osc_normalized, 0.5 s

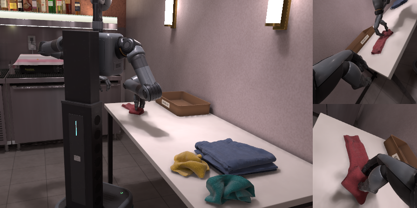R 325 -134 836, -15 -2 -99, 97 18 -15, 31, tips 17 22 124, 26 70 125, 6 70 124, -15 69 121. L 452 228 904, 6 -19 -98, -28 94 -20, 28, tips 17 -25 124, 26 -69 125, 6 -69 124, -15 -69 121. Base. Camera -1388 -1015 1367, 89 38 -25, 40 -91 4

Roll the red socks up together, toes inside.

[-0.004, 0.003, -0.022, 0.072, -0.367, 0.002, 0.85, 0.007, 0.117, -0.027, -0.009, -0.072, -0.015, 0.000, -0.049, -0.007, 0.003, -0.027, 0.000, 0.000, 0.000, 0.000, 0.000, 0.000, 0.000, 0.42, 0.000, 0.000, 0.000, 0.000, 0.000, 0.000, 0.000, 0.000, 0.000, 0.000, 0.000, 0.000, 0.000, 0.000, 0.000]
